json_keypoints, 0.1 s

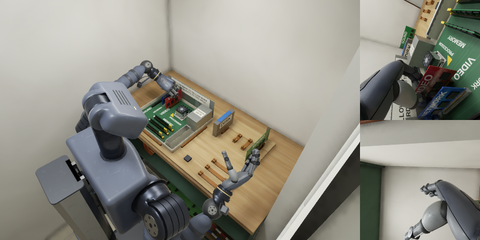R 422 -193 341, 44 58 68, 82 -56 -5, 96, tips 15 -12 123, 21 106 124, 4 106 125, -13 107 122, -28 104 102. L 597 433 107, 49 -12 -86, 1 99 -13, 13, tips 14 -34 123, 23 -62 125, 6 -62 125, -10 -41 59, -21 -39 53. Base. Camera -82 -491 1088, 43 55 -72, 78 -63 -2
{"right": {"points": [369.1, -262.7, 259.1, 374.1, -160.2, 344.2, 469.7, -225.7, 338.3], "thumb": [15.0, -12.1, 123.1], "index": [21.1, 105.7, 124.2], "middle": [4.0, 106.4, 125.3], "ring": [-12.5, 106.7, 121.6], "little": [-28.1, 104.4, 102.2]}, "left": {"points": [538.1, 447.2, 210.3, 597.0, 449.7, 104.4, 596.8, 417.0, 108.7], "thumb": [14.1, -33.7, 122.9], "index": [23.5, -61.8, 124.8], "middle": [5.8, -61.6, 124.6], "ring": [-9.7, -41.1, 59.1], "little": [-21.3, -39.3, 53.4]}, "base": [0.0, 0.0, 0.000]}

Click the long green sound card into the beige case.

{"right": {"points": [369.1, -262.9, 258.7, 374.2, -160.4, 343.8, 469.7, -226.0, 337.9], "index": [21.1, 105.6, 124.3], "ring": [-12.6, 106.7, 121.6]}, "left": {"points": [538.2, 447.3, 215.5, 597.1, 449.6, 109.7, 596.9, 417.3, 114.0], "thumb": [15.0, -33.5, 124.2], "index": [23.3, -60.6, 125.9], "middle": [5.9, -61.1, 125.2], "ring": [-9.7, -41.0, 62.9], "little": [-21.4, -39.0, 55.3]}, "base": [0.1, 0.0, 0.000]}
